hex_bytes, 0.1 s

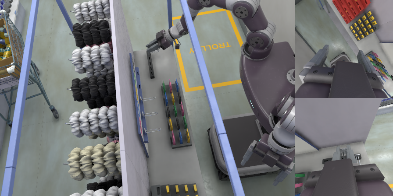R -120 1126 991, -86 50 -11, -12 1 99, 20. L 255 855 221, -24 92 -31, -79 0 62, 94. Base. Camera 1246, -10 86 51, 99 12 0

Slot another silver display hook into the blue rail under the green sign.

8CA7267AD800800800DFD7FE7FA7FE800800800000800800800
